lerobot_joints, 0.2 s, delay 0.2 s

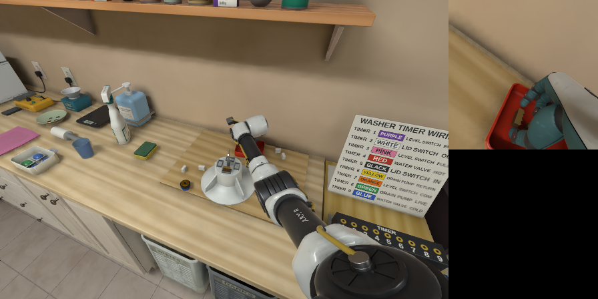R joints 46 28 43 8 -55 37, 613 -552 936, 15 13 -98, 65 -76 0, 23, tips 15 21 124, 16 72 126, 7 44 69, -10 40 60, -21 39 54. Torso joints 424. Base. Head -35 40. Camera 64 -54 1537, 62 -44 -65, -57 -82 0
{"j1.pos": 45.5, "j2.pos": 27.7, "j3.pos": 43.5, "j4.pos": 8.1, "j5.pos": -54.8, "j6.pos": 36.6, "grip.pos": 23, "thumb_x.pos": 15.0, "thumb_y.pos": 20.5, "thumb_z.pos": 124.2, "index_x.pos": 15.5, "index_y.pos": 72.3, "index_z.pos": 125.6, "middle_x.pos": 6.7, "middle_y.pos": 43.8, "middle_z.pos": 69.0, "ring_x.pos": -9.9, "ring_y.pos": 40.0, "ring_z.pos": 59.7, "little_x.pos": -21.3, "little_y.pos": 39.0, "little_z.pos": 54.0, "t1.pos": 424.2, "forward.pos": 0.0, "left.pos": 0.0, "turn_left.pos": 0.0, "pan.pos": -35.0, "tilt.pos": 39.9}

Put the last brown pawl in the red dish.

{"j1.pos": 44.0, "j2.pos": 28.8, "j3.pos": 50.4, "j4.pos": 9.7, "j5.pos": -60.2, "j6.pos": 36.2, "grip.pos": 23, "thumb_x.pos": 15.0, "thumb_y.pos": 20.3, "thumb_z.pos": 124.2, "index_x.pos": 15.5, "index_y.pos": 72.3, "index_z.pos": 124.9, "middle_x.pos": 6.6, "middle_y.pos": 43.8, "middle_z.pos": 74.0, "ring_x.pos": -9.9, "ring_y.pos": 40.2, "ring_z.pos": 63.5, "little_x.pos": -21.5, "little_y.pos": 40.1, "little_z.pos": 58.3, "t1.pos": 424.2, "forward.pos": -0.2, "left.pos": 0.0, "turn_left.pos": 0.0, "pan.pos": -35.0, "tilt.pos": 39.9}
